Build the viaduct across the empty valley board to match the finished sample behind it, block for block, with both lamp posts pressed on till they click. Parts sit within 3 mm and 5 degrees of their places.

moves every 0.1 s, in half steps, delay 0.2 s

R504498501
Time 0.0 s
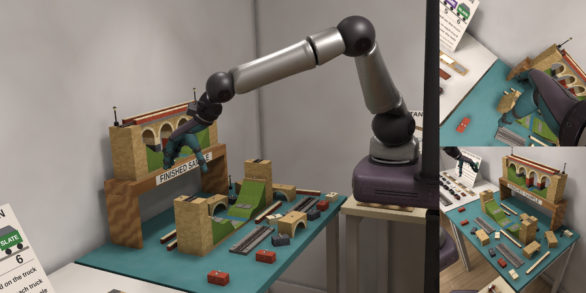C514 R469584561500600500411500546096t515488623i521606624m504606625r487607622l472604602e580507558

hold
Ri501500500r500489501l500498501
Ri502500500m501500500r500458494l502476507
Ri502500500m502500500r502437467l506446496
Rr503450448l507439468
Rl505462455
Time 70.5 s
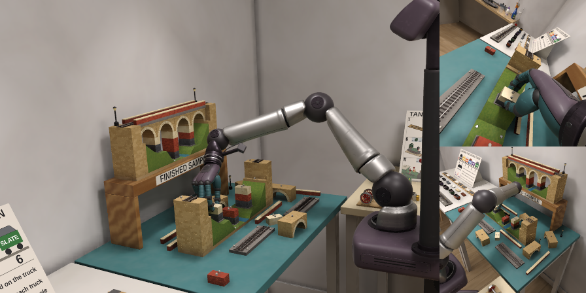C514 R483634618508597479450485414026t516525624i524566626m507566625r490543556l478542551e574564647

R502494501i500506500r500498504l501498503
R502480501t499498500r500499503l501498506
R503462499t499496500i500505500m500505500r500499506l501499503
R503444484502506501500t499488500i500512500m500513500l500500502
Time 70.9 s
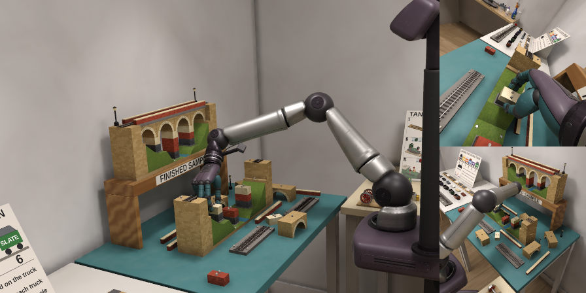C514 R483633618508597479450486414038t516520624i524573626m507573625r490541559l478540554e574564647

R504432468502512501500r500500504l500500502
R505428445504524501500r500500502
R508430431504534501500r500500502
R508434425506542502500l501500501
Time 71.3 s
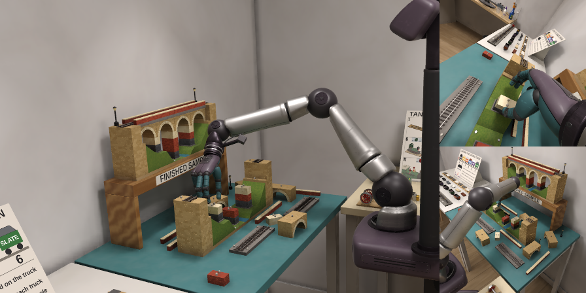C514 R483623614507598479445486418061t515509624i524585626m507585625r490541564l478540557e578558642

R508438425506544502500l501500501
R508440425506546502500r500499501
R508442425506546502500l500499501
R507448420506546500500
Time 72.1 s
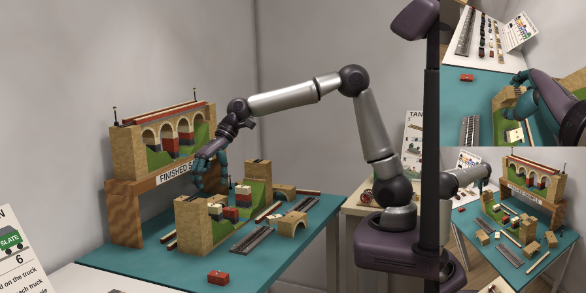C514 R484605587497599487411491456063t515508624i524585626m507586625r490540566l478539559e596540615

R508522412505548497500
R507536414506548500500
R507546420505546497500
R505556426505546497500
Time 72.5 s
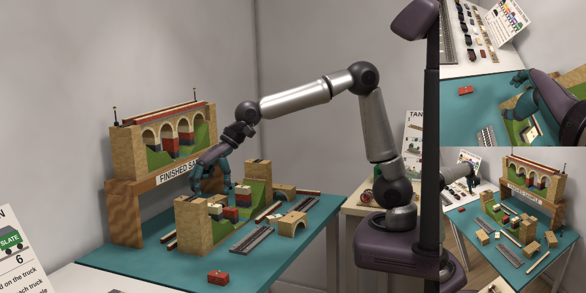C514 R485608571496600491402494482063t515508624i524585626m507586625r490540566l478539559e597539605

R505560432505546497500
R504566436505548497500
R505566439505548497500
R505570441506548496500
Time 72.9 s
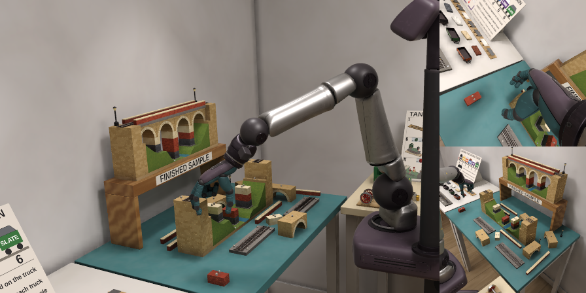C514 R485618559496600496400497509063t515508624i524585626m507586625r490540566l478539559e592540596

R504572442504548495500
R504578444504544495500
R504580451503540497500
R504578461503530497500
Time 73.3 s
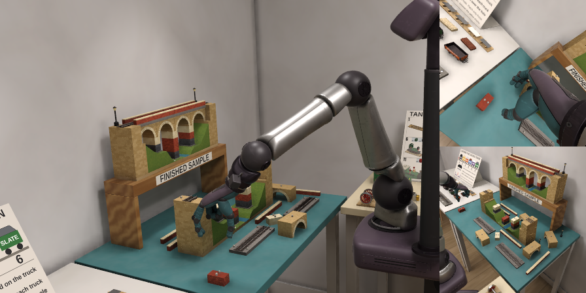C514 R486631549499600499407499537063t515508624i524585626m507586625r490540566l478539559e583545585

R503572472501520498500
R502558486
R502546494500504500500
R504526499500502500500
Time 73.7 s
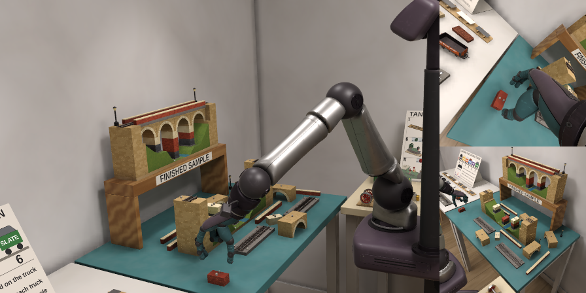C514 R486644543500600500413500550063t515508624i524585626m507586625r490540566l478539559e577550576

hold
R502502501
hold
hold
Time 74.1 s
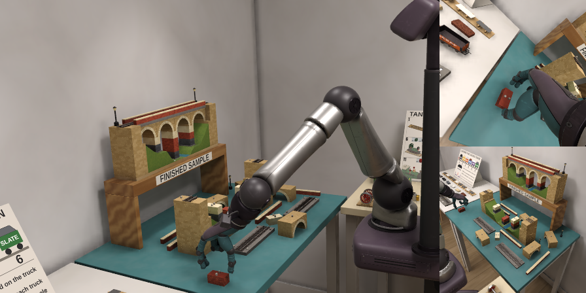C514 R486648543500600500414500550063t515508624i524585626m507586625r490540566l478539559e576552575

R502508501
R502518501
R502526501
R502528501t500505500i500496500m500495500
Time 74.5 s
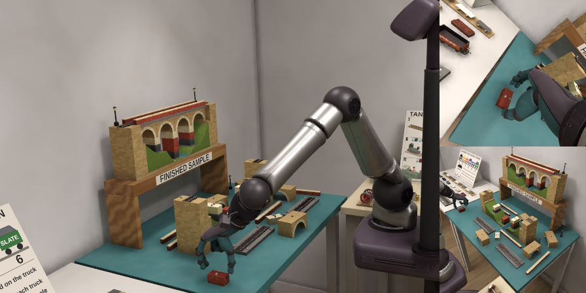C514 R486649543500600500414500550063t515508624i524585626m507586625r490540566l478539559e575552574

R502524501
R502520501t500505500i500496500m500495500
R502512501t500504500i500495500m500495500
Rt500504500i500495500m500495500
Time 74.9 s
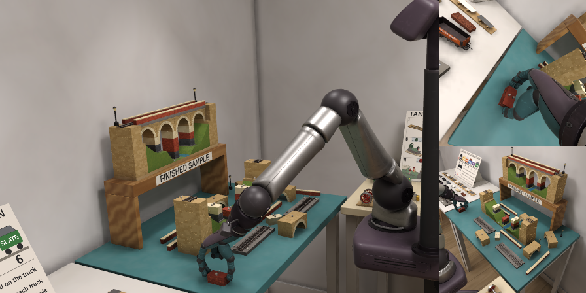C514 R486654543500600500414500550054t515512624i524581626m507581625r490540566l478539559e573554573

Rt500504500i500495500m500495500
Rt500499500i500494500m499500500
Rt500503500i500498500m500499500
Rt501509499i499497499m500497499r500501498l501500499
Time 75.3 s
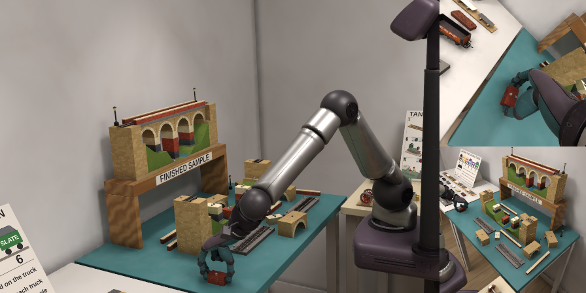C514 R486655543500600500414500550048t515514624i524576626m506577625r490540566l478539559e573554572

Rt501516498i499495499m500494499r500500497l501501497
R502494501i499494499m500493499r500500497
R504480501t501515498i499492499m500492498r500500497l501500497
R508464507r500500497l500500498
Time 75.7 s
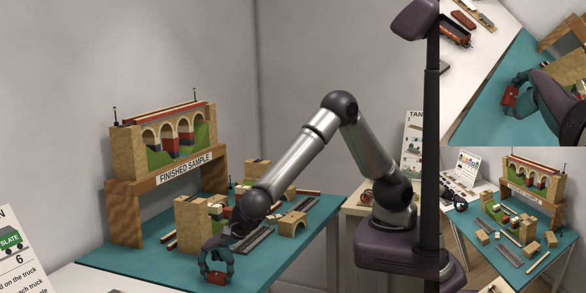C514 R486655543500600500414500550046t515516624i524577625m506577625r490540563l479540557e573554572

R523456526r500500497l500500498
R543460550i500492499r500500497l500501498
R562470573
R576478590r500501497l500501498
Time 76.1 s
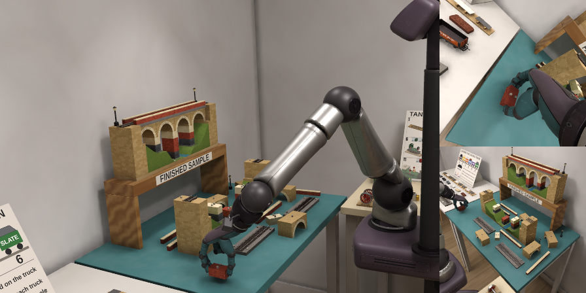C514 R489649547500600500414500550045t515516624i524576625m506576625r490540560l479540554e578550576

R583482599
R586482602
R586482604r500501499l500501499
R583482605
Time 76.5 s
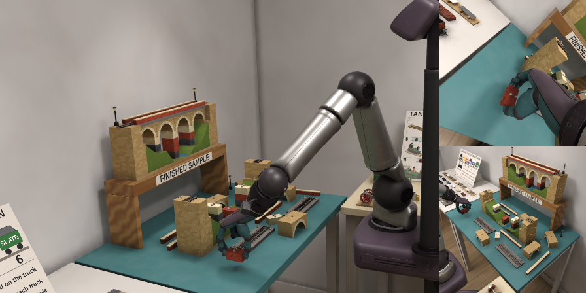C514 R502645563500600500414500550045t515516624i524576625m507576625r490541557l478541552e591542585

R575480611
R567478617r499501499
R550478624
R531476628
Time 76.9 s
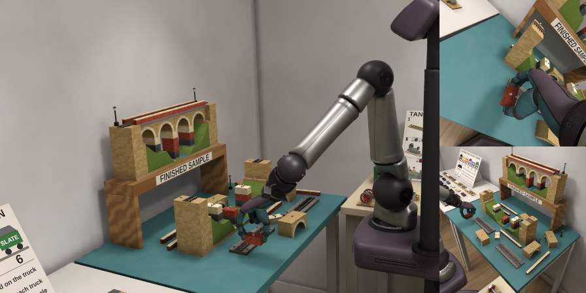C514 R515642581500600500413500550045t515516624i524576625m507576625r490542557l478542551e607537595

R508476629
R487476630
R462476627
R445476621
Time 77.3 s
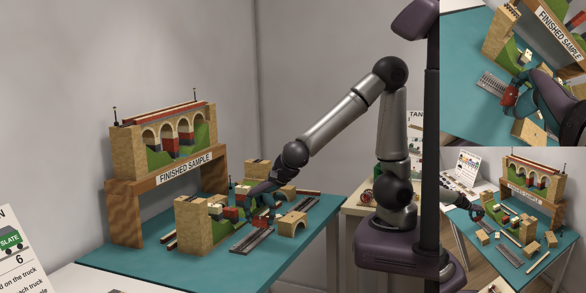C514 R518638603500600500413500550045t515516624i524576625m507576625r489542556l478542551e616536599

R433478613
R428478609
R431480600
R436482591
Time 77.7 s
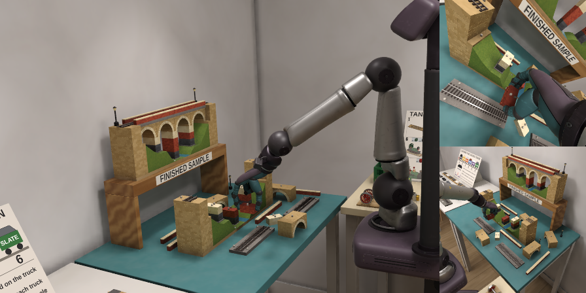C514 R509635621500600500414501550045t515516624i524576625m507576625r489542556l478542551e610536599

R447492577
R457504566
R474520542
R487528521
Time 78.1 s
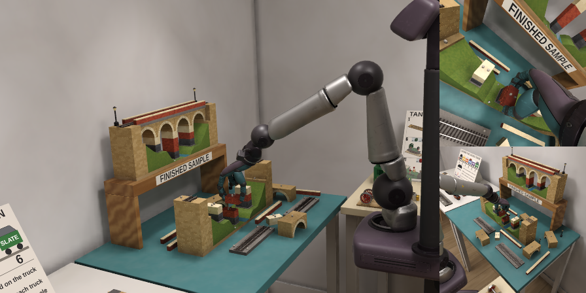C514 R497633637501600500414501550045t515516624i524576625m507576625r489542556l478542551e596539603

R498524506
hold
hold
R502498501
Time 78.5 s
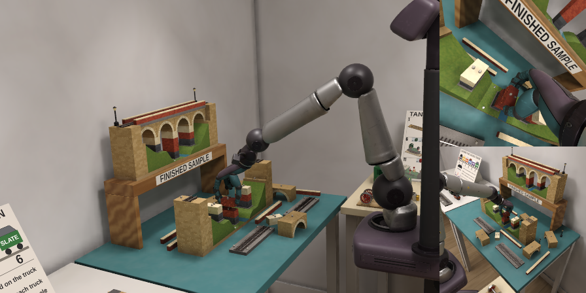C514 R495637640500600500414500550045t515516624i524576625m507576625r489542556l478542551e592540604

hold
R502498501
R502500501
R502504501
R502506501
R502510501
R502510501
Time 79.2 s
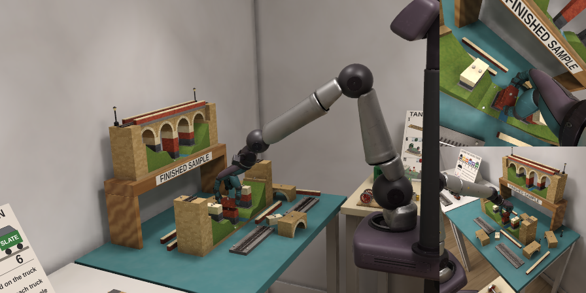C514 R495638640500600500414500550045t515516624i524576625m507576625r489542556l478542551e592540604

R502512501
R503508499
hold
hold
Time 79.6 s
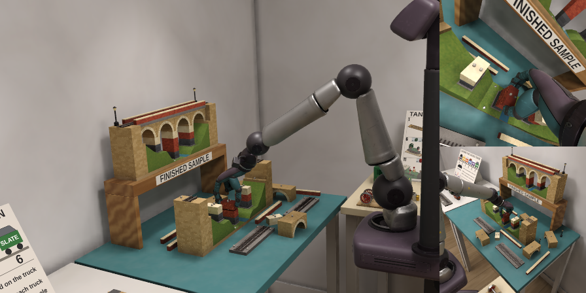C514 R495640640500600500414500550045t515516624i524576625m507576625r489542556l478542551e591540604

R504500501
hold
Rt502513498i499494499m499494499r500501500
Rt501505500i500498500m500498500
R502498501t500499500i500501500m500501500r500499500
Rt500497500i500503500m500503500r500499500
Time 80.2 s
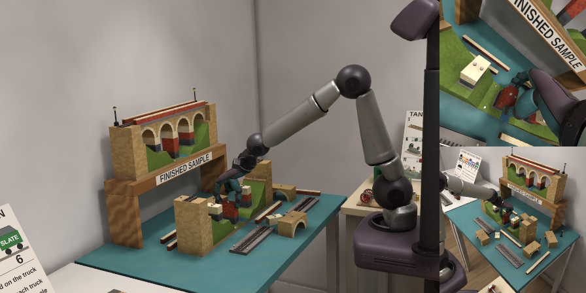C514 R495640640500600500414500550046t515516624i524576625m506576625r490543556l478542551e591540604

Rt500495500i500505500m500505500
Rt500493500i500507500m500507500r500499502l500500502
R502494501t500496500r500499506l501498505
R502482501t500499500r500500505l500499503
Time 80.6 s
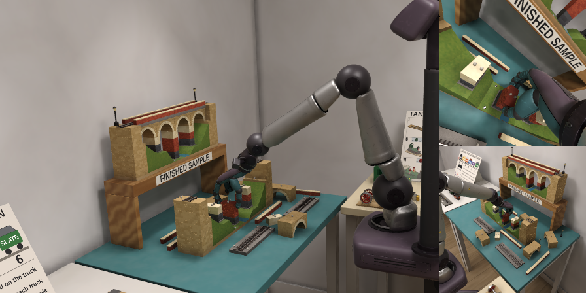C514 R495640640500600500414500550056t515510624i524582626m506582625r490541557l478542552e591540604

R502466501t500499500i500502500m500502500r500500503l501498505
R506446500500494500500r500500502
R513428500500488500500r500500502
R527416501501476503500r500500502l500500502
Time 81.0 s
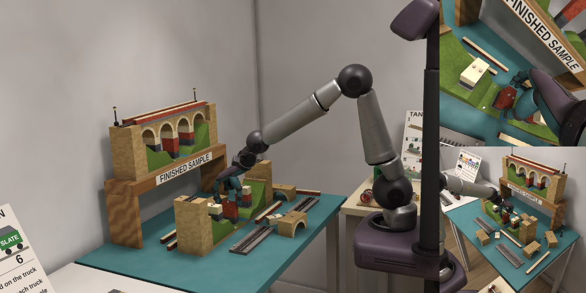C514 R495636640500600500413500550062t515508624i524585626m506585625r490541562l479539557e593540604

R544414500501466504500r500500502
R563422500501458504500r500500502
R578434500501456504500
R590460500501456504500r500499501
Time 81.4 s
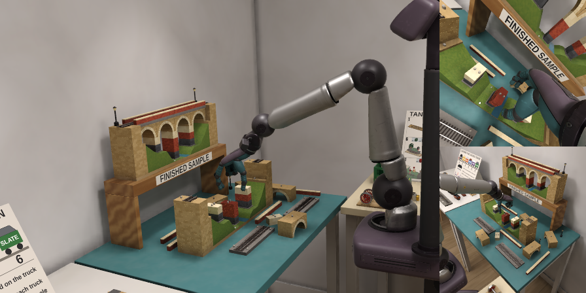C514 R501622640498600501406498534063t515508624i524585626m506585625r490541565l478539559e606537605

R597488498501454504500
R595524498501454504500
R585548498501454504500
R573568501499456504500
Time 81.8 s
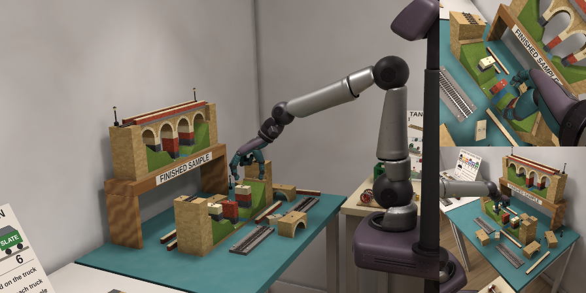C514 R517618639496600501400496508063t515508624i524585626m506585625r490540566l478539559e619536600

R563576500499456504500
R554582501499456504500
R544584500499458504500
R532580500499468504500
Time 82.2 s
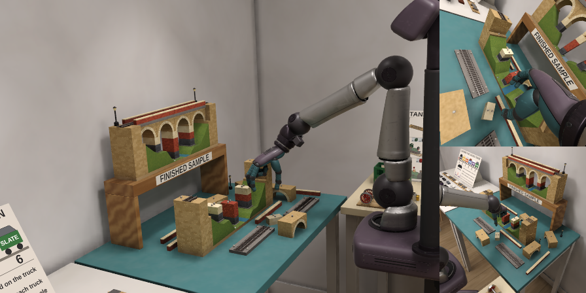C514 R528630639493600499402493482063t515508624i524585626m506585625r490540566l478539559e617536601

R521572501499478502500
R512558502499488502500
R506544500
R502526501
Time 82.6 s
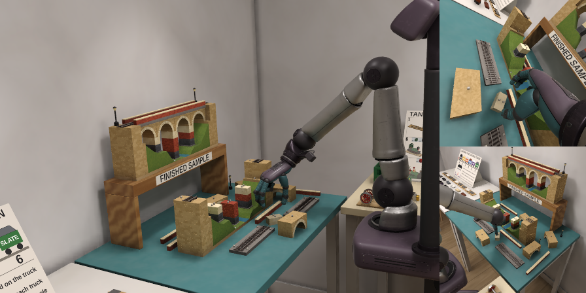C514 R532643639492600497406491467063t515508624i524585626m506585625r490540566l478539559e609537608

R502512501
hold
R503500499
hold
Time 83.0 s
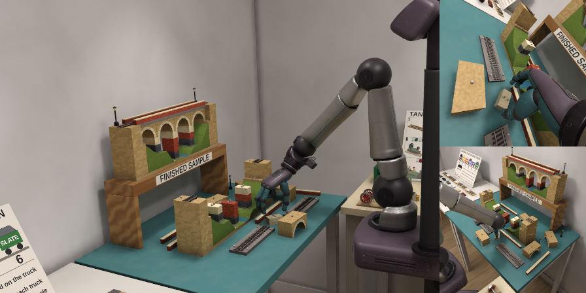C514 R533647639492600497406491466063t515508624i524585626m506585625r490540566l478539559e607537610

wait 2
R502510501
R502522501
R502532501
R502532501t500505500i500495500m500495500
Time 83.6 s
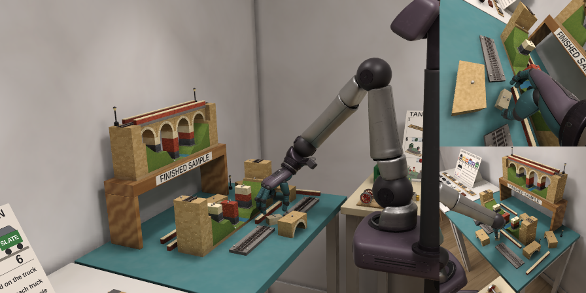C514 R533648639492600497406491466063t515508624i524585626m506585625r490540566l478539559e606537611

R503528499
R503522499m500495500
R500514500t500504500i500495500m500495500
Rt500504500i500495500m500495500
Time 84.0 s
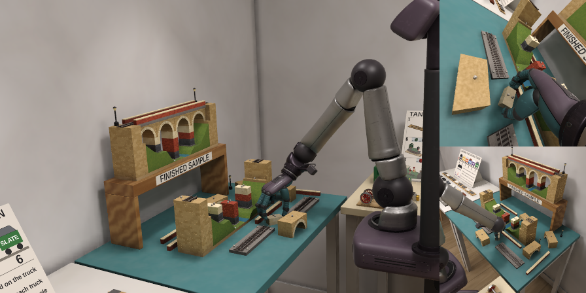C514 R533653639492600497406491466055t515512625i524581626m506581625r490540566l478539559e603538614

Rt500504500i500495500m500495500
R502498501t500499500i500494500m500499500
Rt500503500i499498500m500499500
Rt500510499i499497499m500497499r500501498l501500498
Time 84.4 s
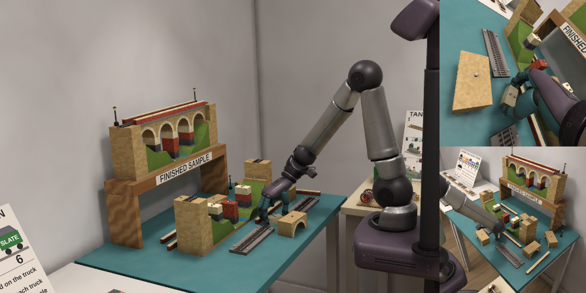C514 R532655639492600497406491466048t515514625i524577626m506577625r490540566l478539559e602539614

Rt501516498i499495499m500494498r500500497
R503496499t501515498r500500497l501500497
R503482499t501516498i499492499m500492499r500500497
R502464501500504500500t501515498i499491499r500500497l501500498
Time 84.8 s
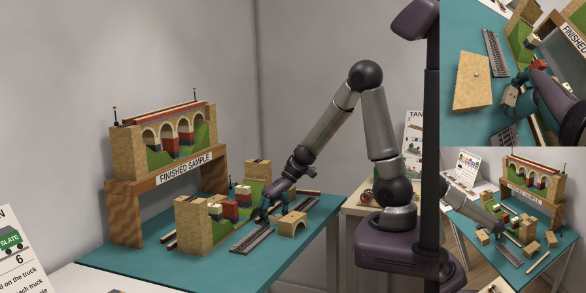C514 R533655639492600497406491466046t515515624i524576625m507576625r490540564l479539558e602538614

R497442501500514500500r500500497l501500498
R494428500500526500500m499492498r500500497l500500498
R485420501500536500500
R474420502500542500500i500492499r500501497l500500498
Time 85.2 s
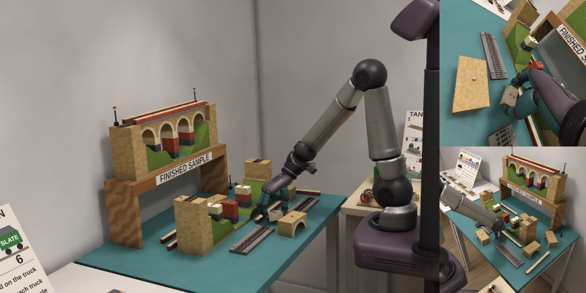C514 R532648639492600497405491470045t515515625i523575626m507576626r490540560l479539555e608537608

R456428506500544500500
R442440508500546500500
R429458510500546500500r500501499l500501499
R421472510500546500500
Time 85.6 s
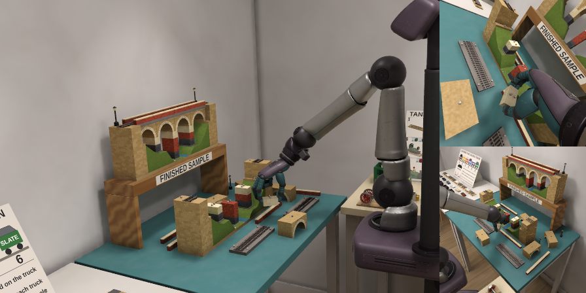C514 R527635640492600499401492494045t515515625i524575626m506575625r490541557l479539553e616536602

R417482510502548501500
R415486510502548501500r499501499l500501499
R418482505501546503500
R422480500499544502500
